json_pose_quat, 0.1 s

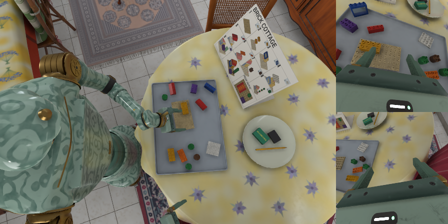R 465 -296 166, 72 26 -64, 34 -94 0, 110. L 470 120 74, 78 8 -62, 11 -99 1, 85. Base. Camera 384 -83 1039, 2 25 -97, 100 -6 1
{"right": {"position": [0.465, -0.296, 0.166], "rotation": [0.071, -0.893, -0.158, -0.416], "gripper": 0.110}, "left": {"position": [0.470, 0.120, 0.074], "rotation": [0.022, -0.899, -0.052, -0.434], "gripper": 0.085}, "base": [0.000, 0.000, 0.000]}

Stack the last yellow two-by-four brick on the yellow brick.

{"right": {"position": [0.464, -0.296, 0.166]}, "left": {"position": [0.453, 0.071, 0.075], "rotation": [0.016, -0.901, -0.051, -0.431]}}
